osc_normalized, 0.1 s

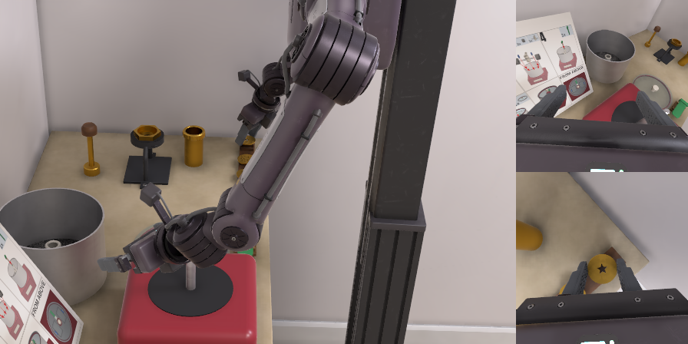R 222 -436 45, 33 -22 -92, -56 -83 0, 45. L 370 373 281, 60 -58 -55, -65 -76 9, 110. Base. Camera 147 1492 1141, 2 -85 -53, -100 -5 5

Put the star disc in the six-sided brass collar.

[0.071, 0.036, 0.122, -0.001, -0.003, 0.024, 0.39, 0.000, 0.000, 0.000, 0.000, 0.000, 0.000, -1.00, 0.000, 0.000, 0.000]
